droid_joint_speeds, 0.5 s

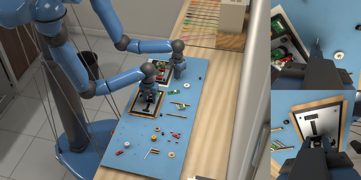R joints -32 6 98 0 -104 122, 416 -6 48, 1 1 -100, -100 0 -1, 41. L joints 3 13 87 0 -100 56, 515 237 31, 0 0 -100, 85 -52 0, 3. Torso joints 720. Base. Camera 821 -1246 1400, -26 67 -70, 95 30 -7

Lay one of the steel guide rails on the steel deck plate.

[0.20, 0.04, 0.13, 0.01, -0.17, -0.58, 0.76, -0.15, -0.04, 0.35, 0.00, -0.31, 0.38, 1.00, 0.000, 0.000, 0.000, 0.000]
